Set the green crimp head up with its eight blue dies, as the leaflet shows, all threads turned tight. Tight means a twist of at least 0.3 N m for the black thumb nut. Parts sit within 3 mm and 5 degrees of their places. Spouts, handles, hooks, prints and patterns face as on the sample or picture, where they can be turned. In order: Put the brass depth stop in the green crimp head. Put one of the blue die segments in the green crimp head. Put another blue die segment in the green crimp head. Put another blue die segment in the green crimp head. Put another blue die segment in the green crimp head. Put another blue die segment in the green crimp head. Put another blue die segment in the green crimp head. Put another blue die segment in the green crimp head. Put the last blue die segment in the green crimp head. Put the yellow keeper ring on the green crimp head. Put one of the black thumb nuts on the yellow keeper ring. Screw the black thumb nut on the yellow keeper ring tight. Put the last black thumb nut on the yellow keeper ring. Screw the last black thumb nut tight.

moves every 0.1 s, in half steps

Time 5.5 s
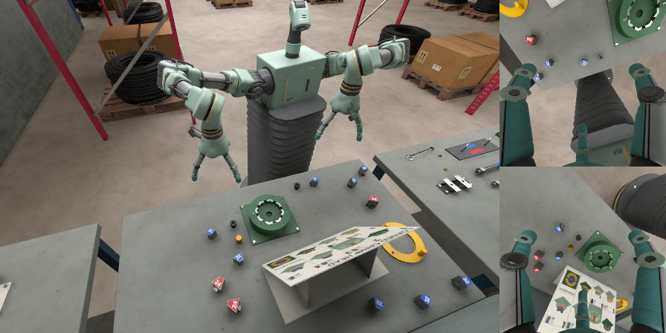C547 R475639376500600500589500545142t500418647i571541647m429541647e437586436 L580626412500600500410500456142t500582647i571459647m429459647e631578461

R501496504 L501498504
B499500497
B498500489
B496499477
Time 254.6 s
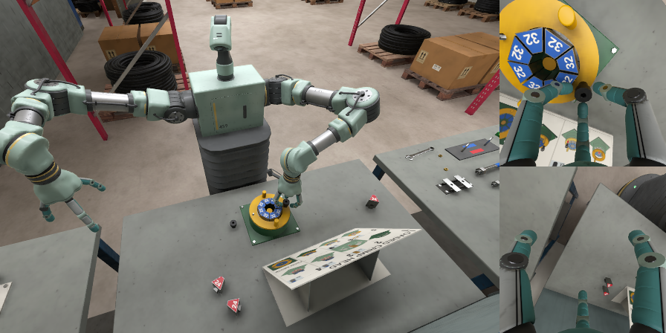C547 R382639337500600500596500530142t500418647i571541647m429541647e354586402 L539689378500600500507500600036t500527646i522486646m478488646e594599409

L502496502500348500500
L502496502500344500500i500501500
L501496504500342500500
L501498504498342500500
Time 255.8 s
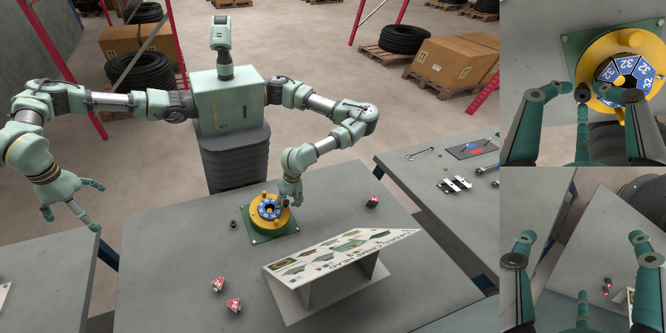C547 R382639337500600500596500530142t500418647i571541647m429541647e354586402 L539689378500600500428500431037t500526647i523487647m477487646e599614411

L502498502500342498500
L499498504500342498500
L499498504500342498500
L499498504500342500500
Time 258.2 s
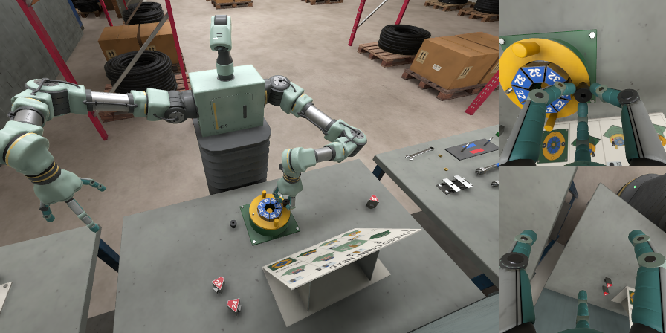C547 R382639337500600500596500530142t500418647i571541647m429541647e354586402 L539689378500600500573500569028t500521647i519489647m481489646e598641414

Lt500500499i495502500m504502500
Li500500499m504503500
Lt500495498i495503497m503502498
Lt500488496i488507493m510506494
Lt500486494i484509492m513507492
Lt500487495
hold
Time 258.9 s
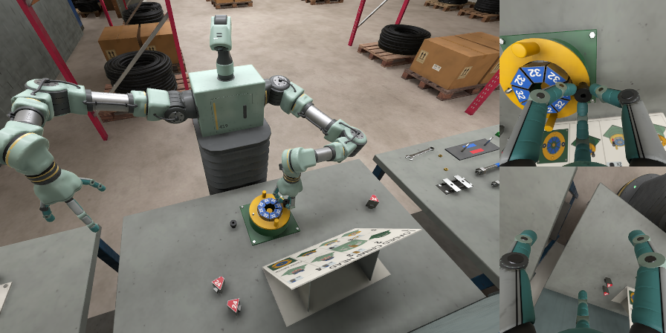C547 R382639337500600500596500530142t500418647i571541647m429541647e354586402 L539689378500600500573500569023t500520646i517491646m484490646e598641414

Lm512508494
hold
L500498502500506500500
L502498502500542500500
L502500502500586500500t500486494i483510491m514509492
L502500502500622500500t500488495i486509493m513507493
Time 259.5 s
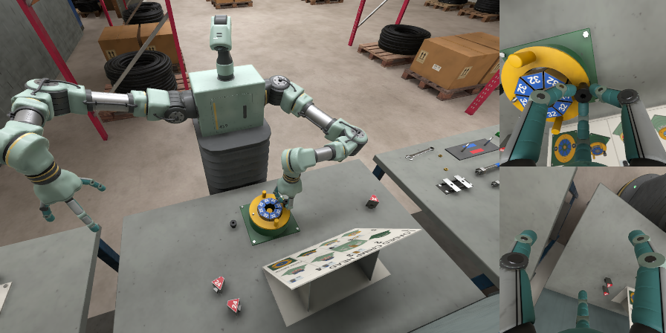C547 R382639337500600500596500530142t500418647i571541647m429541647e354586402 L538689378500600500586500550022t500520646i515489646m483492646e598639414

L502498502500640502500t500488495m515506493
L502498500500648502500t500486494i486513491m518506491
L502498500500652502500t500484493i485516490m521506490
L502498500500654502500t500484492i486518489m522505489
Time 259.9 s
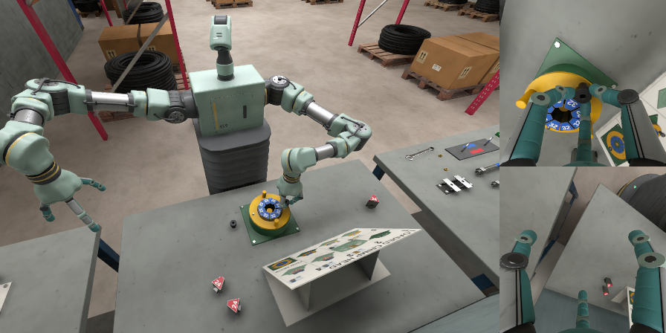C547 R382639337500600500596500530142t500418647i571541647m429541647e354586402 L539689378500600500598500479022t500519646i513485646m483496645e599633413

L500498500500650502500i487520489m523503489
L501498504500626500500i488524488m522499490
L501498504498596500500i490527489m522496491
L503498507500572500500i492530488m521493492
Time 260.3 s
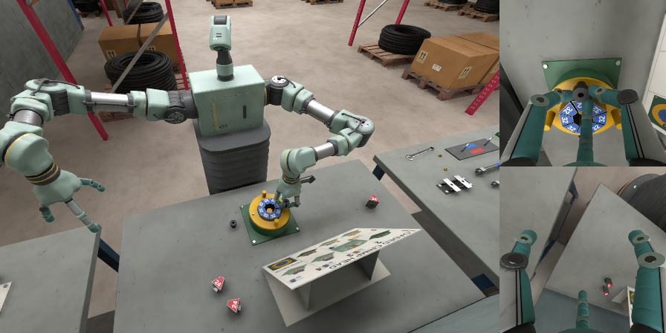C547 R382639337500600500596500530142t500418647i571541647m429541647e354586402 L538690377500600500569500428020t500518645i510482645m485501644e599627412

L505498507500560500500m520490493
L504498503500482500500
Lt499484493m519491493
hold
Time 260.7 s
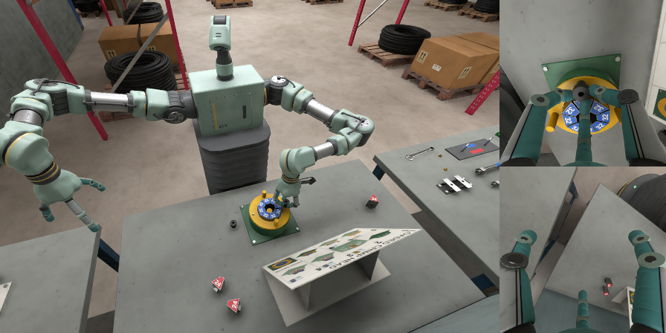C547 R382639337500600500596500530142t500418647i571541647m429541647e354586402 L537690377500600500565500424019t500518646i511483645m487495644e599626412

L506498503
hold
L509498506500504500500t499481490i488533484m521497490
L513498508500514500500t499480489i487534483
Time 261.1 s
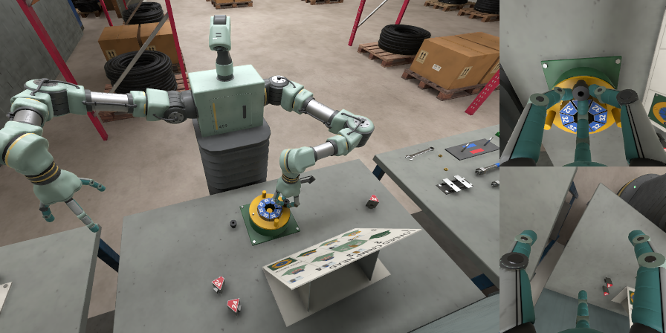C547 R382639337500600500596500530142t500418647i571541647m429541647e354586402 L537689377500600500568500427019t500518646i512483646m488493644e599627412

L515498509500524500500t499480489m521497489
L515498509500530500500t499480489m522497489
L515498509502532500500t499481489i487535483
L513498508502534500500
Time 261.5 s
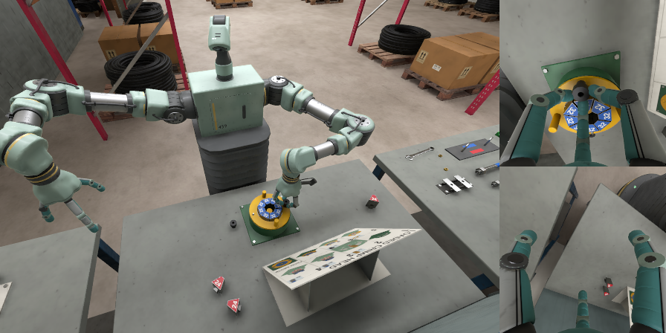C547 R381639337500600500596500530142t500418647i571541647m429541647e354586402 L538690378499600500557500417020t500518646i509482645m487493644e600626413

L513498508502534498500
L513498506500536498500t499481490m524497488
L511498504500536498500t499480490m520504489
L512498502500536500500t499479489i493534485m516507490
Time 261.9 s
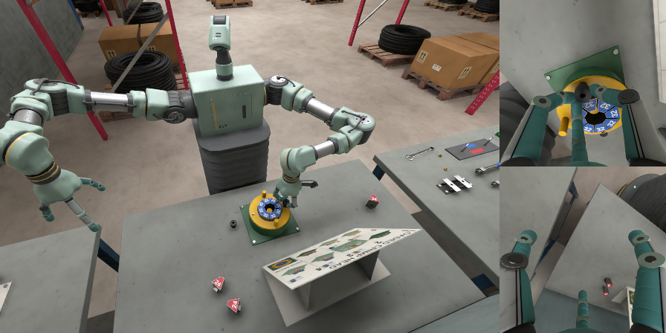C547 R382639337500600500596500530142t500418647i571541647m429541647e354586402 L538690378500600500541500409021t500520646i505483644m493484643e600624413

L510498502500536500500t499479489m514510491
L510498500500534500500
L508498499500534500500t499479489i494533486m515512491
L506498499500536500500t499478489i495532487
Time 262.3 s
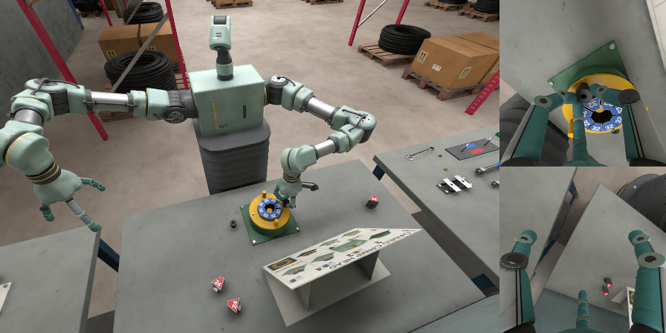C547 R382639337500600500595500530142t500418647i571541647m429541647e354586402 L539690379500600500526500404021t500520646i505484644m490485644e600623413

L506498499500530500500t499478489m516512490
hold
Lt499478489i497532488m517512490
L509498498500504500500t499478488
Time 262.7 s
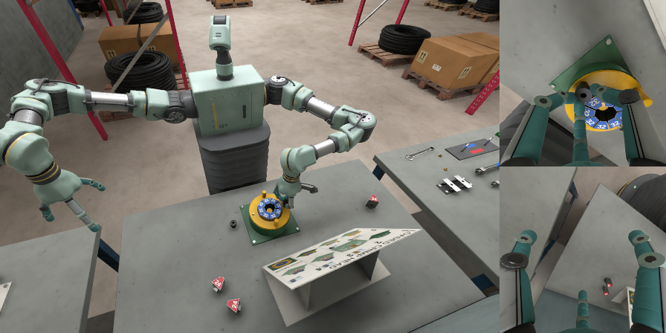C547 R382639337500600500596500530142t500418647i571541647m429541647e354586402 L538690379500600500514500401020t500521646i505484644m489487645e600622412

Lt499478488m516512489
Lt499477488
Lt499477488m516513489
L502498502500500500500t498477489i498531489
Lt498477488
Lt498477488
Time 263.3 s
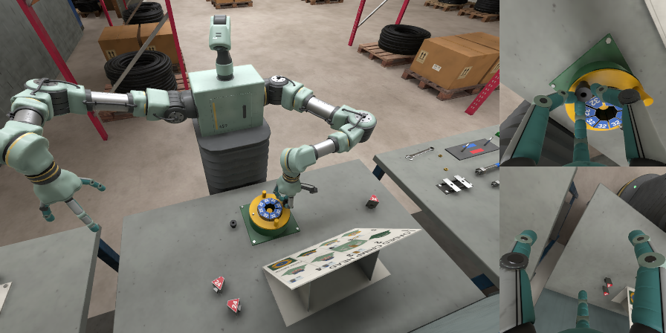C547 R382639337500600500596500530142t500418647i571541647m429541647e354586402 L538690379499600501513501401019t500521647i505485644m490489644e600622412

L504498501t498477488m514513490
Lt498476487
L502498502t498476488i498530490
Lt498476488i498529490
Lt498476487m513513490
Lt498476487m513513491
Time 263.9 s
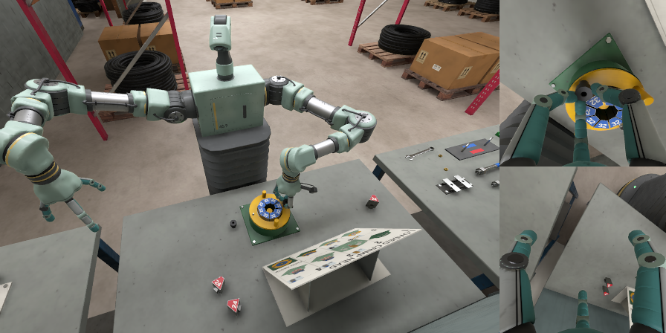C547 R382639337500600500596500530142t500418647i571541647m429541647e354586402 L538690379500600500513501401019t500522647i506486644m490490644e600622412

L502498502t498475487i498528490m512513491
Lt498475487m512513491
Lt498475487i499528491m512513491
Lt498475487m511514491
Lt499477489i497523492m511510493
Lt499489496i499511497m505506497
Lt500501500i500499500m500499500
Lt500502500i502499500m498499500
Lt500503500i503499500m497499500
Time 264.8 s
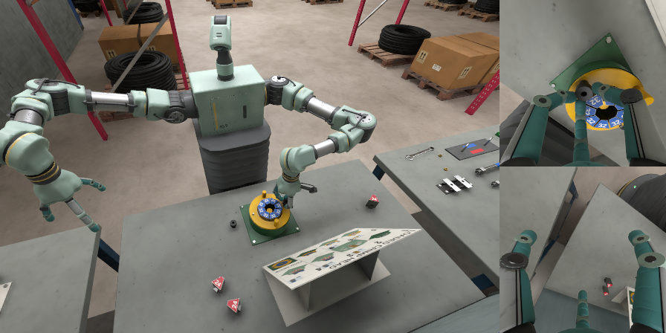C547 R382639337500600500596500530142t500418647i571541647m429541647e354586402 L538689379500600500513501401023t500525647i506484644m489489644e599622412

Lt500503499i505500500m497499499
Lt500507500i513496502m490496501
Lt500504500i517498502m489497502
Lt500502500i517501502
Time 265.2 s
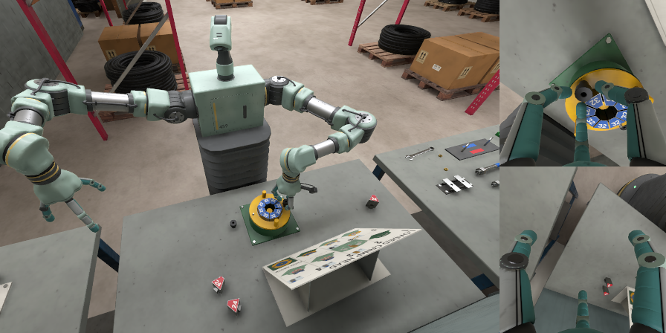C547 R382639337500600500596500530142t500418647i571541647m429541647e354586402 L538690379500600501513501401039t500530647i519482646m480486645e599622412

Lt500499500i509503501m494499502
hold
Li500502500
Lm499500500
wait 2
L504498501
L511496498
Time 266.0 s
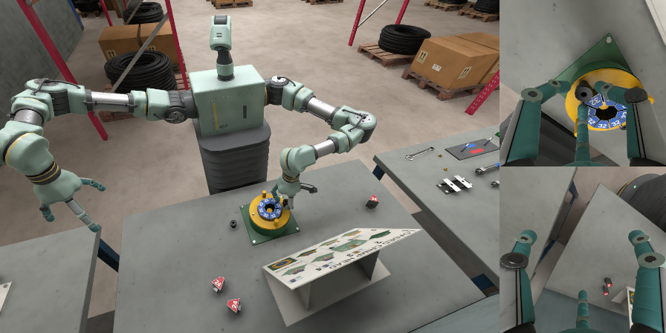C547 R382639337500600500596500530142t500418647i571541647m429541647e354586402 L538690379500600501513501401042t500529647i526485646m475486647e599622412

L511496496
hold
L506496499
hold
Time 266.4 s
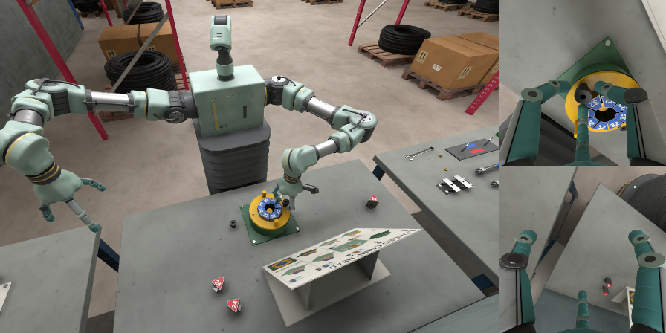C547 R382639337500600500596500530142t500418647i571541647m429541647e354586402 L539689378500600501513501401042t500529647i526485646m475486647e600622412

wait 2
L502496502t500499500m501501500
Lt500493498i493504498m508504497
L502494502t500498500i498501500m502501500
Lt500493498i492505497m508505497
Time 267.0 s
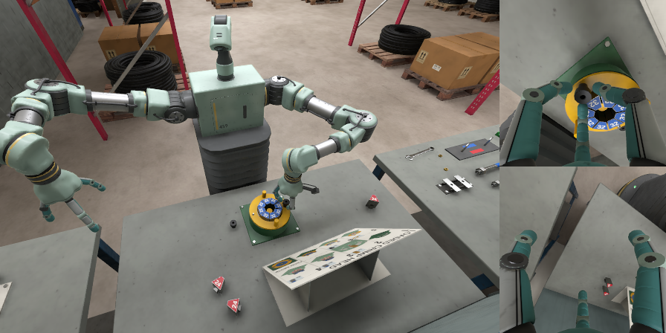C547 R382639337500600500596500530142t500418647i571541647m429541647e354586402 L539689378500600501513501401034t500525646i522487645m479488645e600621413

Lt500502501i501499501m498499501
L499496504
L500496502498500500500t500503501i503498502m496498501
L500498502m498499501
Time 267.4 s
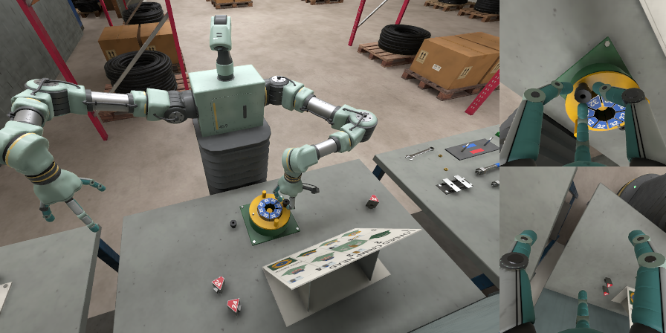C547 R382639337500600500596500530142t500418647i571541647m429541647e354586402 L539689378500600501513501401036t500526647i522487646m478487646e600621413

L500500502
L500502502
hold
hold
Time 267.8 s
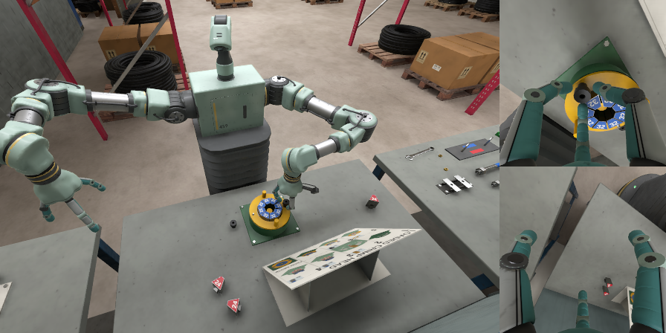C547 R382639337500600500596500530142t500418647i571541647m429541647e354586402 L539689378500600500513500401037t500526647i523487647m477487647e600621412

L502500502
hold
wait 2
Lt500496500i496502500m504502500
Lt500495500i496503500m505503500
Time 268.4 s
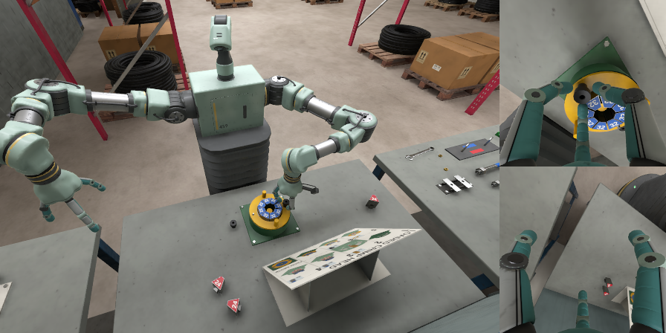C547 R382639337500600500596500530142t500418647i571541647m429541647e354586402 L539689378500600500513500401034t500525647i522487647m478487647e600622412

Lt500495500i496503500
Lt500495500i495503500m505503500
Lt500495500i495502500m501500500
Lt500495500i495502500
